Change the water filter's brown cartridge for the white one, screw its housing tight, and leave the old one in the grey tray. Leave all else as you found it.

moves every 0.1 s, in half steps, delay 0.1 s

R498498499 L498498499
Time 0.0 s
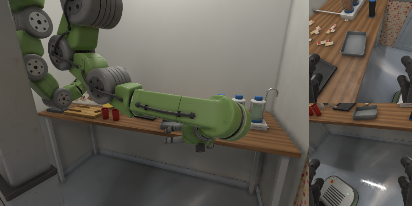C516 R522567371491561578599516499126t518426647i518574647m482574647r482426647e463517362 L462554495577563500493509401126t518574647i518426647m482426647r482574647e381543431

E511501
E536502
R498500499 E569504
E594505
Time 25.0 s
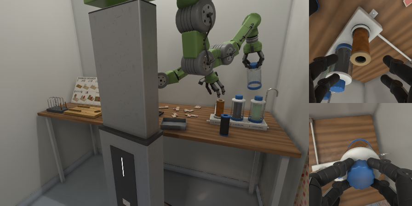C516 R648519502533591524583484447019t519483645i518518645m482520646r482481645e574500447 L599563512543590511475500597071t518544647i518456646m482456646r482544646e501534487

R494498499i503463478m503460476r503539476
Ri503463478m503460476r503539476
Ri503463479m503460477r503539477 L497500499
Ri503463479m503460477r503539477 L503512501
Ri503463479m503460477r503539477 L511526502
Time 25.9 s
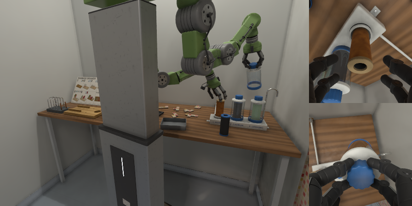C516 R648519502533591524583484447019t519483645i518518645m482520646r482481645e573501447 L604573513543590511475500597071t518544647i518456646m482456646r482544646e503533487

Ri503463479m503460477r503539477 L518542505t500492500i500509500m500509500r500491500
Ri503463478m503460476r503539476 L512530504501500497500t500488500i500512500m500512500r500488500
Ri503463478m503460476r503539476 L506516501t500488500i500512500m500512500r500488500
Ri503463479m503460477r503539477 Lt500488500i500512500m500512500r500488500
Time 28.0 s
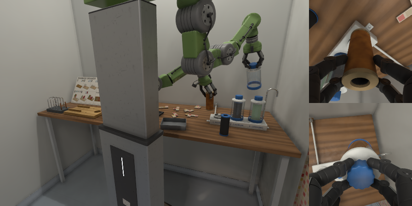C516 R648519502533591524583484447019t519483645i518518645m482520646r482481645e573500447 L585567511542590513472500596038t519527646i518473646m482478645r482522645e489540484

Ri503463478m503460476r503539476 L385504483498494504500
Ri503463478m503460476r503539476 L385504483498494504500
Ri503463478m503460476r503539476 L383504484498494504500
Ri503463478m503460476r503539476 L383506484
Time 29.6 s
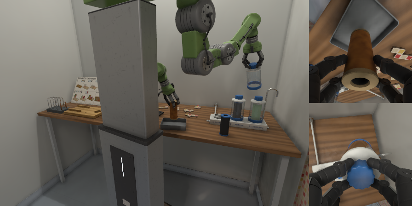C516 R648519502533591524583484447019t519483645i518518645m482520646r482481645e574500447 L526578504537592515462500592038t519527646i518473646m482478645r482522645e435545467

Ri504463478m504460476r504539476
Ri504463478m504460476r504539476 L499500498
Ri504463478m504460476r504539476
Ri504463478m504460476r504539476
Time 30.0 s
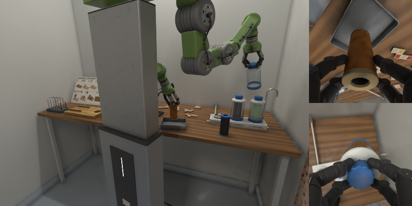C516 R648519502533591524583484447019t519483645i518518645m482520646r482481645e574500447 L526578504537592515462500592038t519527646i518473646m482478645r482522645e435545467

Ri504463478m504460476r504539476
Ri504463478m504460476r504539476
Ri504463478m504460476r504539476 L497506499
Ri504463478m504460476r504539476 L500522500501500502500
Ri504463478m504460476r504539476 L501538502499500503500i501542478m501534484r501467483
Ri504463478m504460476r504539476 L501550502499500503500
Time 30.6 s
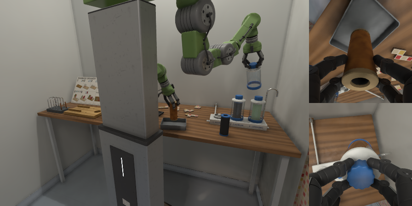C516 R648519502533591524583484447019t519483645i518518645m482520646r482481645e574500447 L526580504537592515462500592038t519527646i518473646m482478645r482522645e435545467

Ri504463478m504460476r504539476 L500552500i501542478m501534484r501467483
Ri504463478m504460476r504539476 L499542498i501542478m501534484r501467484
Ri504463478m504460476r504539476 L497526499t499484495i501524492m501518494r501482494
Ri504463478m504460476r504539476 L497508499t500500499i500501500m500501500r500499500
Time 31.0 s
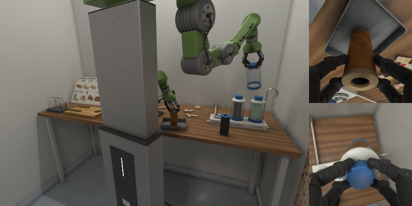C516 R648519502533591524583484447019t519483645i518518645m482520646r482481645e574500447 L527591505535592515462500592038t519527646i518473646m482478645r482521645e434546467

Ri504463478m504460476r504539476 L496500498t500501500i500499500m500499500r500501500
Ri504463478m504460476r504539476 Lt500501500i500499500m500499500r500501500
Ri504463478m504460476r504539476 Lt500501500i500499500m500499500r500501500
Ri504463478m504460476r504539476 Lt500502500i500498500m500498500r500502500
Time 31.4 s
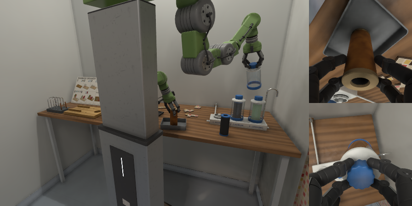C516 R648519502533591524583484447019t519483645i518518645m482520646r482481645e574500447 L527591505536592515462500592043t519529646i518470646m482475645r482524645e434546467

Ri504463478m504460476r504539476 Lt500509500i500492500m500489501r500512501
Ri504463478m504460476r504539476 Lt499515500i500485500m500481501r500520501
Ri504463478m504460476r504539476 L497492499t499512500i500488500m500484501r500517501
Ri504463478m504460476r504539476 L497474499t499506500r500509500
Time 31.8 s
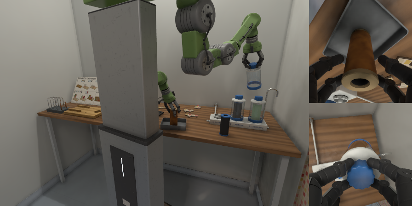C516 R648519502533591524583484447019t519483645i518518645m482520646r482481645e574500447 L527592505535592515462500592059t519538646i518463646m482466646r482534646e434546467

Ri504463478m504460476r504539476 L496450501i500498500r500503500
Ri504463478m504460476r504539476 L492426506498494501500
Ri504463478m504460476r504539476 L480422513495486503500
Ri504463478m504460476r504539476 L463446527494476506500
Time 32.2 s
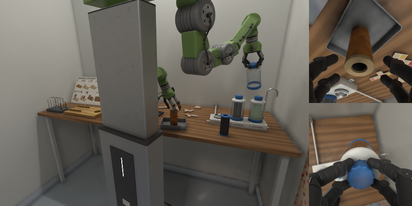C516 R648519502533591524583484447019t519483645i518518645m482520646r482481645e574500447 L526582505535592515460500592072t518544646i518456646m482457646r482543646e435545467

Ri504463478m504460476r504539476 L450476536493466507500
Ri504463478m504460476r504539476 L446492541492462506500
Ri504463478m504460476r504539476 L444496542492462506500
Rt498523488i504463478m504460476r504539476 L444496542493462507500
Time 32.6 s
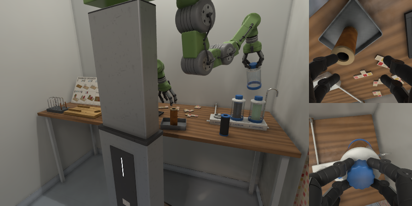C516 R648519502533591524583484447019t519483645i518518645m482520646r482481645e574500447 L517575512528594517442503581072t518544646i518456646m482456646r482543646e438544465

Ri504463478m504460476r504539476 L445498539496460508500
Ri504463478m504460475r504539476 L445498540497460507500
Ri504463478m504460475r504539476 L446498541497462507500
Ri504464478m504460475r504539476 L446498541496462505500
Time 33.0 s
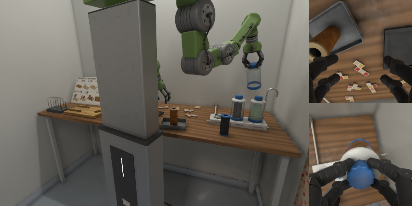C516 R648519502533591524583484447019t518483645i518518645m482520646r482481645e574500447 L506575521519596519421503561072t518544646i518456646m482456646r482543646e440543462

Ri504464478m504460476r504539476 L443498541499460506500
Ri504464478m504460476r504539476 L443498541501460504500e517504501
Ri504464479m504460476r504539476 L446498541502462506500e519504504
Ri504464479m504460476r504539476 L446496541502462506500e520502508
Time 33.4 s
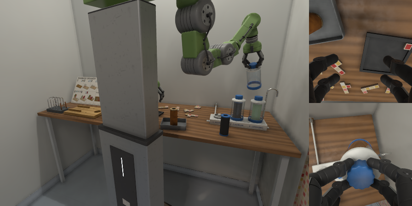C516 R648519502533591524583484447019t518483645i518518645m482520646r482481645e574501447 L494574530510597522407501537072t518544646i518456646m482456646r482543646e443543461

Ri505464479m504460476r504539476 L446496541503460505500e518500509
Ri505464479m504460476r504539476 L446498541503460505500e518504512
Ri505464479m504460476r504539476 L446498541505460504500e517504515
Ri505464479m504460476r504539476 L446496541505462504500e518504517
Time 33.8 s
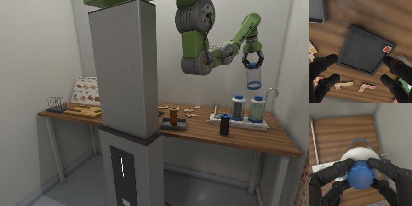C516 R648519502533591524583484447019t518483645i518518645m482520646r482481645e574500447 L483574539500597524400498509072t518544646i518456646m482456646r482543646e447543463

Ri505464479m504460476r504539476 L445496540505462504500
Ri505464479m504460476r504539476 L445498539507462503500
Ri505464479m504460476r504539476 L446498541509460503500
Ri505464479m504460476r504539476 L445498539509462503500
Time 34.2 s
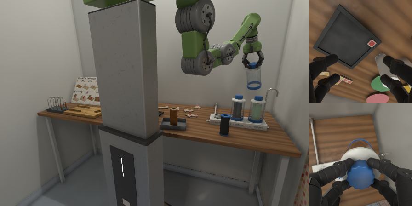C516 R648519502533591524583484447019t518483645i518518645m482520646r482481645e574500447 L472574549491596526402496481072t518544646i518456646m482456646r482543646e451544466

Ri505464479m505460476r504539476 L446496541509462503500
Ri505464479m505460476r504539476 L445498540509462503500
Ri505464479m505460476r504539476 L446498541511462502500
Ri505464479m505460476r504539476 L448498537513464501500
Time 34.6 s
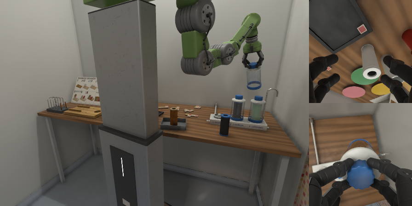C516 R648519502533591524583484447019t518483645i518518645m482520646r482481645e574500447 L461573558482594528411496455072t518544646i518456646m482456646r482543646e453544471

Ri505464479m505460476r504539476 L453498534511468502500
Ri505464479m505460476r505539476 L463496524509476503500
Ri505464479m505460476r505539476 L477498516507484503500
Ri505464479m505460476r505540476
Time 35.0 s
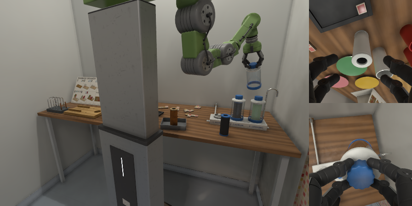C516 R648519502533591524583484447019t518483645i518518645m482520646r482481645e574500447 L451573565474592530424499436072t518544646i518456646m482456646r482543646e454545476

Ri505464479m505460476r505540476 L496498501
Ri505464479m505460476r505540476
Ri505464479m505460476r505540476
Ri505464479m505460476r505540476
Ri505464479m505460476r505540476
Ri505464479m505460476r505540476 L502500499
Rt498523489i505464479m505460476r505540476
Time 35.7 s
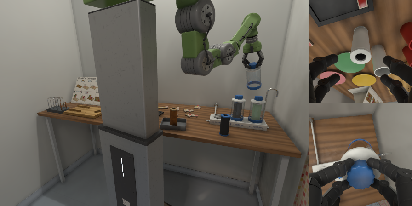C516 R648519502533591524583484447019t518483645i518518645m482520646r482481645e574500447 L450573566473591530426500433072t518544646i518456646m482456646r482543646e455545477

Ri505464479m505460476r505540476
Ri505464479m505460476r505540476
Ri505464479m505460476r505540476
Ri505464479m505460476r505540476 L497502499
Ri505464479m505460476r505540476 L496512501
Ri505464479m505460476r505540476 L492524503
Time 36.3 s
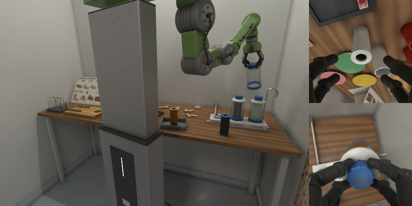C516 R648519502533591524583484447019t518483645i518518645m482520646r482481645e574500447 L450573566473591530426500433072t518544646i518456646m482456646r482543646e455545477

Ri505464479m505460476r505540476 L487542506
Ri505464479m505460476r505540476 L485556510
Ri505464479m505460476r505540476 L482558512
Ri505464479m505460476r505540476 L483554514t500498500i500502500m500502500r500498500
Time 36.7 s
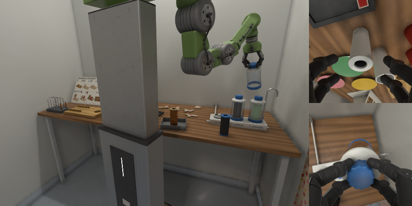C516 R648519502533591524583484447019t518483645i518518645m482520646r482481645e574500447 L448581568473591530426500433072t518544646i518456646m482456646r482543646e454546476

Ri505464479m505460476r505540476 L486544512t500492500i500508500m500507500r500493500
Ri505464479m505460476r505540476 L489534509t500488500i500512500m500512500r500488500
Ri505464479m505460476r505540476 L491520504t500488500i500512500m500512500r500488500
Ri505464479m505460476r505540476 Lt500489500i500512500m500512500r500488500
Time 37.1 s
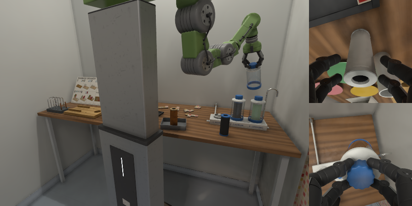C516 R648519502533591524583484447019t518483645i518518645m482520646r482481645e574500447 L445591571473591530426500433058t518537646i518462646m482462646r482537647e454547476

Ri505464479m505460476r505540476 Lt500489500i500512500m500512500r500489500
Ri505464479m505460476r505540476 Lt500494499i500509498m500509498r500491498
Ri505464479m505460476r505540476 Lt500485495i500523492m500522492r500478492
Ri505464479m505460476r505540476 Lt500479491i500531487m500529487r500471487
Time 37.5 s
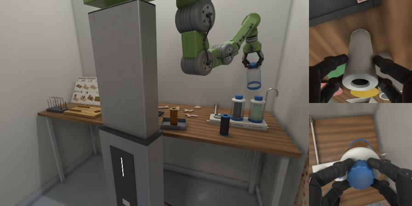C516 R648519502533591524583484447019t518483645i518518645m482520646r482481645e574500447 L445592571473591530426500433038t518527647i518472647m482474647r482526647e454547476

Ri505464479m505460476r505540476 Lt500479492m500528489r500472489
Ri505464479m505460476r505540476
Ri505464479m505460476r505540476 L499498498r500474490
Ri505464479m505460476r505540476 L499484498
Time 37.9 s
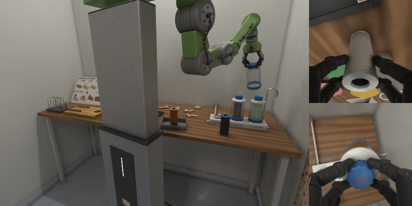C516 R648519502533591524583484447019t518483645i518518645m482520646r482481645e574500447 L445592571473591530426500433035t518525646i518474646m482476645r482523645e454547476

Ri505464479m505460476r505540476 L499464498
Ri505464479m505460476r505540476 L503436498
Ri505464479m505460476r505540476 L511414495499504498500
Ri505464479m505460476r505540476 L536416486494514499500t500477491i500534486m500531487r500470488e503492519
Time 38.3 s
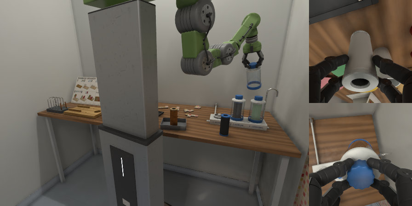C516 R648519502533591524583484447019t518483645i518518645m482520646r482481645e574500447 L446583571473591531425500434035t518525646i518474646m482476645r482524645e454546477

Ri505464479m505460476r505540476 L565434475490524499500t500474489i500538482m500535484r500466484e506494516
Ri505464479m505460476r505540476 L590462469488532501500t500471487i500541479m500539481r500462481
Ri505464479m505460476r505540476 L600480466487536499500
Ri505464479m505460476r505540476 L604494464486536497500m500538481
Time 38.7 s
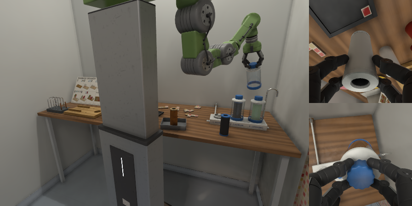C516 R648519502533591524583484447019t518483645i518518645m482520646r482481645e574500447 L460571566478593529415496448035t519525645i518474646m482476645r482523645e455545479

Ri505464479m505460476r505540476 L605496463488538496500
Ri505464479m505460476r505540476 L604496462489538498500
Ri505464479m505460476r505540476 L603494463489538498500
Ri505464479m505460476r505540476 L604494464491538497500
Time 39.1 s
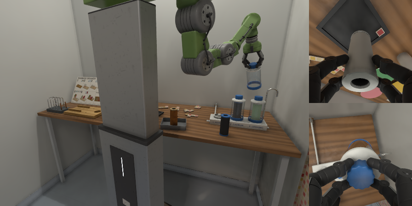C516 R648519502533591524583484447019t518483645i518518645m482520646r482481645e574501447 L482570558486595527404493473035t519525645i518474646m482476645r482523645e457543480

Ri505464479m505460476r505540476 L605494463492540496500
Ri505464479m505460476r505540476 L605496463492540496500e524496518
Ri505464479m505460476r505540476 L603496463492540496500e529496519
Ri505464479m505460476r505540476 L604494464492538496500e533494521
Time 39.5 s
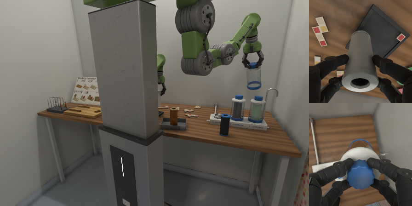C516 R648519502533591524583484447019t518483645i518518645m482520646r482481645e574501447 L504569550494597524400494501035t519525645i518474646m482476645r482523645e460541482

Ri505464479m505460476r505540476 L604492464494538494500e537492519
Ri505464479m505460476r505540476 L605494463496540493500t499472487i501541479m501538481r501463482e541494518
Ri505464479m505460476r505540476 L604494461496540493500
Ri505464479m505460476r505540476 L603494463497540495500
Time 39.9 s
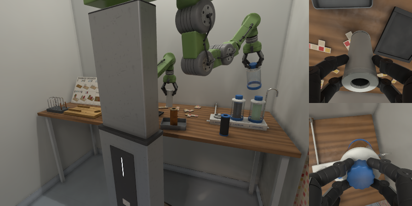C516 R648519502533591524583484447019t518483645i518518645m482520646r482481645e574501447 L526568543503598521404497528035t519525645i518474646m482476645r482523645e468540486

Ri505464479m505460476r505540476 L603494463498540494500
Ri505464479m505460476r505540476 L601494464498538494500
Ri505464479m505460476r505540476 L602492465500538493500
Ri505464479m505460476r505540476 L602492465502538492500
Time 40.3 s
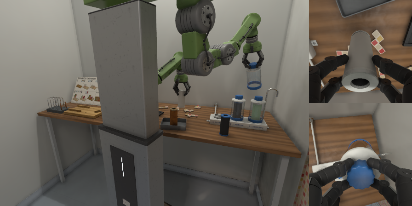C516 R648519502533591524583484447019t518483645i518518645m482520646r482481645e574501447 L548567535511598517415500553035t519525645i518474646m482476645r482523645e478538489

Ri505464479m505460476r505540476 L601494464502538492500
Ri505464479m505460476r505540476 L601494464502540492500i501542478m501538481r501464482
Ri505464479m505460476r505540476 L601494464503540491500
Ri505464479m505460476r505540476 L602492465504538492500
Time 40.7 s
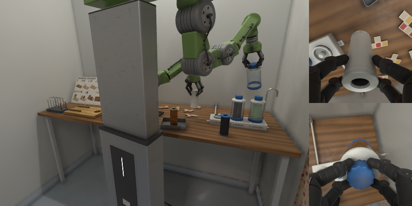C516 R648519502533591524583484447019t518483645i518518645m482520646r482481645e574501447 L570566527520597514434503575035t519525645i518474646m482476645r482523645e490535490

Ri505464479m505460476r505540476 L602492465506538491500i501542478m501538481r501464482
Ri505464479m505460476r505540476 L602492465506538491500i501542478m501538481r501464482
Ri505464479m505460476r505540475 L599494465506538491500i501542478m501538481r501464482
Ri505464479m505460476r505540475 L594502468508536490500i501542478m501538481r501464482
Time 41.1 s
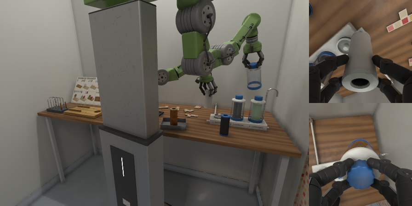C516 R648519502533591524583484447019t518483645i518518645m482520646r482481645e574501447 L592566520528595511456502590035t519525645i518474646m482476645r482523645e502530490

Ri505464479m505460476r505540476 L585516469508532490500i501542478m501538481r501464482
Ri505464479m505460476r505540476 L556530479504522492500i501542478m501538481r501464482
Ri505464479m505460476r505540475 L523536492504510495500i501542478m501538481r501464482
Ri505464479m505460476r505540475 L502528499i501542478m501538481r501464482
